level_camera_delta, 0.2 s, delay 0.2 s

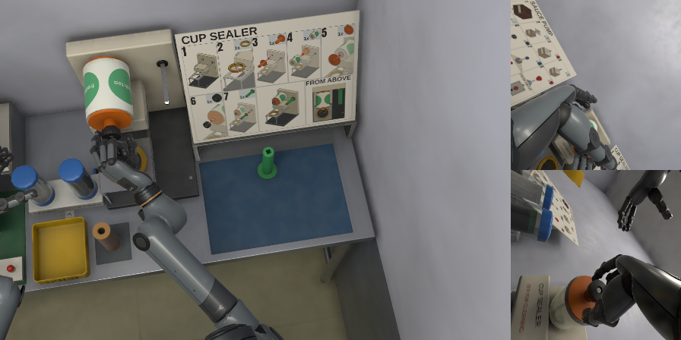R -309 1183 537, -15 0 99, -77 -63 -12, 35, tips 17 11 123, 27 81 125, 6 44 75, -13 40 66. L -451 1025 390, 73 -16 66, 66 -9 -75, 96, tips 17 13 122, 29 -106 123, 6 -107 125, -18 -107 121. Base. Camera 2228, 1 93 36, 100 -1 0

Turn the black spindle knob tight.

R488478500500500500499t500500500i500499500m500500499r500500500 L501499500500500500500 B500500500
